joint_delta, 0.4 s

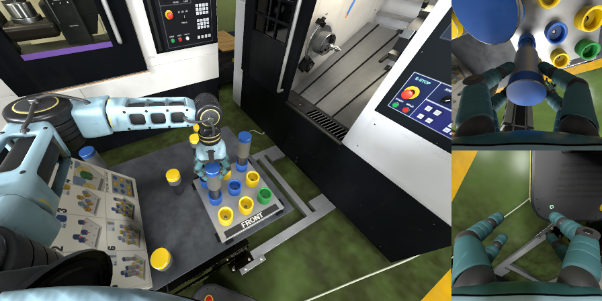R joints 8 15 -114 32 6 -15 17, 87 -234 509, 0 0 -100, 0 100 0, 63, tips 19 -40 131, 19 40 131, -19 40 131, -19 -40 131. L joints 86 47 -95 106 -88 84 -8, 432 161 1024, -12 -5 -99, 39 -92 0, 31, tips 19 23 130, 19 -24 130, -19 -23 130, -19 22 130. Torso joints 811. Base. Head 17 49. Camera 128 24 1509, 63 19 -75, 30 -96 0

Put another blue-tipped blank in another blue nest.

R499499500497500501500501t500501500i500500500m500500500r500500500 L483498491497482481499485t499476490i500538480m500536481r500465482 B500500500
